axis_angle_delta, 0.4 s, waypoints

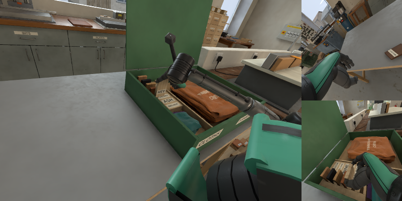R 413 -554 966, 68 -21 -70, -30 -96 0, 32, tips 16 14 125, 16 78 125, 6 45 63, -10 43 56, -22 41 51. L 355 498 971, 13 3 -99, -98 -13 -13, 35, tips 15 -22 124, 21 -72 125, 4 -71 125, -13 -72 122, -28 -74 109. Base. Head -52 26. Camera 164 -72 1213, 43 -71 -56, -76 -62 19

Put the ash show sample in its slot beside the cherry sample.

right position: -0.1 0.1 -3.6; rotation: 0.92 0.22 0.31 0.1; gripper: 1.7; thumb: 0.2 2.7 -0.5; index: 0.2 -2.7 -0.6; ring: 0.0 0.0 0.0; little: 0.0 0.0 0.0
left position: 0.0 0.0 0.0; gripper: 3.5; thumb: 0.0 0.0 0.0; index: 0.0 0.0 0.0; middle: 0.0 0.1 0.0; ring: 0.0 0.0 0.0; little: 0.0 0.0 0.0
base: 0.0 0.0 0.0
